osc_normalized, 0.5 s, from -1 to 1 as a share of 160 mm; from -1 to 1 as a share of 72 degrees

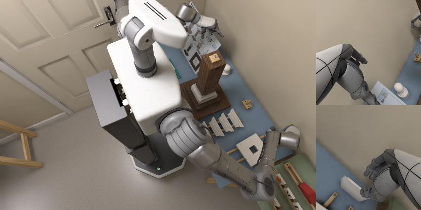R 678 -350 776, 0 1 -100, 98 21 0, 30, tips 15 28 134, 25 74 135, 6 74 135, -11 75 131. L 541 302 992, 31 -21 -93, -76 53 -37, 71, tips 9 10 133, 17 -108 136, 7 -47 80, -11 -44 71. Base. Camera -9 -349 1997, 8 36 -93, 92 -39 -8

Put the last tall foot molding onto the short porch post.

[0.004, -0.010, -0.002, -0.006, -0.001, -0.002, 0.41, 0.000, 0.000, 0.000, 0.000, 0.000, 0.000, 0.000, 0.000, 0.000, 0.000, 0.000, 0.000, 0.000, 0.000, 0.000, 0.000, 0.000, 0.000, -0.38, 0.000, 0.000, 0.000, 0.000, 0.000, 0.000, 0.000, 0.000, 0.000, 0.000, 0.000, 0.000, 0.000, 0.000, 0.000]
